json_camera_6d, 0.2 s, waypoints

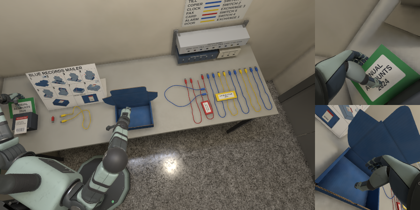R -197 73 1144, 1 28 96, 2 -96 28, 55, tips 13 6 105, 18 73 106, 3 74 105, -10 74 102. L -942 -17 1260, 4 56 83, 17 82 -55, 71, tips 13 2 105, 18 -81 105, 3 -81 105, -10 -81 102. Base. Camera 2084, 0 -35 -94
{"right": {"position": [-0.197, 0.073, 1.144], "rotation": [-1.000, -0.020, 0.014, 0.023, -0.958, 0.285], "gripper": 0.055, "thumb": [0.013, 0.006, 0.105], "index": [0.018, 0.073, 0.106], "middle": [0.003, 0.074, 0.105], "ring": [-0.010, 0.074, 0.102]}, "left": {"position": [-0.942, -0.017, 1.260], "rotation": [0.985, -0.164, 0.057, 0.168, 0.815, -0.554], "gripper": 0.071, "thumb": [0.013, 0.002, 0.105], "index": [0.018, -0.081, 0.105], "middle": [0.003, -0.081, 0.105], "ring": [-0.010, -0.081, 0.102]}, "base": [0.000, 0.000, 0.000]}

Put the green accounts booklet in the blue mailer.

{"right": {"position": [-0.197, 0.073, 1.144], "rotation": [-1.000, -0.017, 0.009, 0.019, -0.959, 0.282], "gripper": 0.055, "thumb": [0.013, 0.005, 0.105], "index": [0.018, 0.073, 0.106], "middle": [0.003, 0.073, 0.105], "ring": [-0.010, 0.075, 0.102]}, "left": {"position": [-0.941, -0.016, 1.240], "rotation": [0.985, -0.165, 0.058, 0.169, 0.819, -0.548], "gripper": 0.068, "thumb": [0.013, 0.002, 0.105], "index": [0.018, -0.079, 0.105], "middle": [0.003, -0.077, 0.105], "ring": [-0.011, -0.081, 0.103]}, "base": [0.000, 0.001, -0.001]}
